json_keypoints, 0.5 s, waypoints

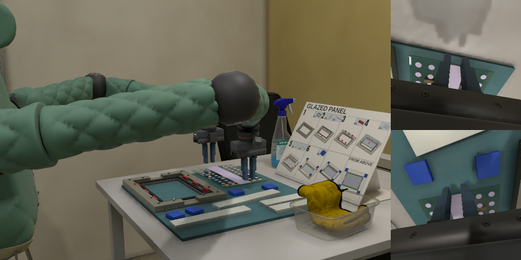R 841 74 58, 0 0 -100, -99 -14 0, 18. L 804 357 52, 0 0 -100, 99 13 0, 18. Camera 234 -1225 476, 31 94 -18, 95 -32 -3
{"right": {"points": [840.6, 74.7, 177.6, 859.5, 77.1, 57.6, 821.8, 71.8, 57.6]}, "left": {"points": [803.9, 356.7, 171.8, 823.0, 359.4, 51.9, 785.3, 354.3, 51.8]}}

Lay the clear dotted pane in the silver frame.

{"right": {"points": [841.2, 75.1, 172.3, 860.2, 77.2, 52.3, 822.5, 72.0, 52.3]}, "left": {"points": [803.6, 356.8, 172.2, 822.7, 359.4, 52.3, 784.9, 354.3, 52.2]}}
